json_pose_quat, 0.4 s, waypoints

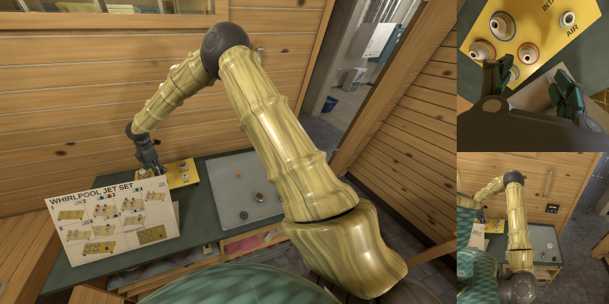R 769 118 185, 1 0 -100, -87 -49 -1, 77. Base. Head -22 40. Camera 129 -32 753, 71 -28 -64, -37 -93 0
{"arm": {"position": [0.769, 0.118, 0.185], "rotation": [0.003, -0.862, 0.507, -0.002], "gripper": 0.077}, "base": [0.000, 0.000, 0.000], "head": [-0.379, 0.698]}

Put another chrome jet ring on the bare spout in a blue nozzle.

{"arm": {"position": [0.722, -0.023, 0.184], "rotation": [0.001, -0.935, 0.356, 0.000]}, "head": [-0.376, 0.698]}
